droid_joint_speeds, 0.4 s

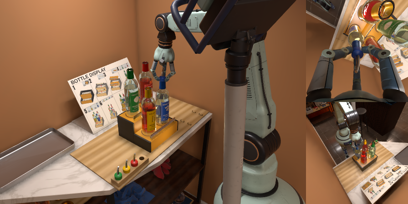R joints -1 5 87 0 76 -11, 457 13 317, 7 1 -100, 97 21 7, 27, tips 0 -20 145, 18 11 146, -19 10 146. Torso joints 270. Base. Camera -332 705 806, 67 -54 -51, -63 -78 -1

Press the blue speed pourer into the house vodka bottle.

[0.00, 0.00, 0.00, 0.00, 0.00, 0.00, 0.77, 0.000, -0.008, 0.002, 0.009, 0.004, 0.001, -0.006, 0.003, 0.001, 0.000, 0.000, 0.000, 0.000]
